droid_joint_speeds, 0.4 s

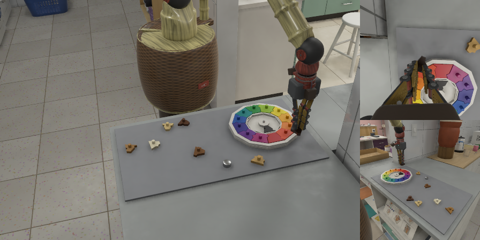R joints -1 38 25 70 0 46 19, 726 10 97, 1 0 -100, -31 -95 0, 10. Torso joints 316. Base. Camera 1355 -892 922, -67 44 -60, 58 81 -6

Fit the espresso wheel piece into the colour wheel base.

[0.00, -0.44, 0.24, 0.54, -0.02, -0.33, 0.25, 0.95, 0.000, 0.000, 0.000, 0.000]
